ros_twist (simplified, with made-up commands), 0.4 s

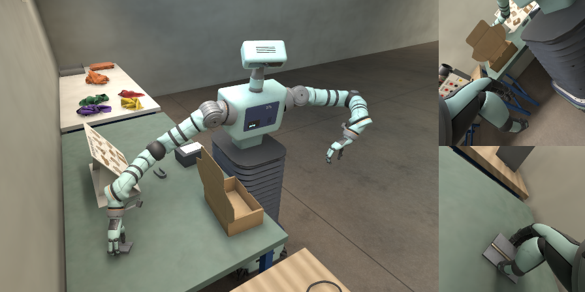R 320 -740 795, 0 0 -100, 87 -50 0, 37, tips 12 15 104, 18 64 105, 3 65 105. L 382 228 912, 0 0 -100, 1 100 0, 49, tips 13 -9 104, 17 -70 105, 3 -70 105. Base. Camera 1065 -653 1576, -79 35 -50, 43 90 -4

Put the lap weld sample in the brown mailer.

right_twist: {linear: {x: 0.000, y: -0.001, z: 0.013}, angular: {x: 0.00, y: 0.00, z: 0.00}}
right_gripper: {position: 0.023}
right_thumb: {thumb_x: 0.000, thumb_y: 0.000, thumb_z: 0.000}
right_index: {index_x: 0.000, index_y: 0.000, index_z: 0.000}
right_middle: {middle_x: 0.000, middle_y: 0.000, middle_z: 0.000}
left_twist: {linear: {x: 0.000, y: 0.000, z: 0.000}, angular: {x: 0.00, y: 0.00, z: 0.00}}
left_gripper: {position: 0.049}
left_thumb: {thumb_x: 0.000, thumb_y: 0.000, thumb_z: 0.000}
left_index: {index_x: 0.000, index_y: 0.000, index_z: 0.000}
left_middle: {middle_x: 0.000, middle_y: 0.000, middle_z: 0.000}
cmd_vel: {linear: {x: 0.000, y: 0.000}, angular: {z: 0.000}}
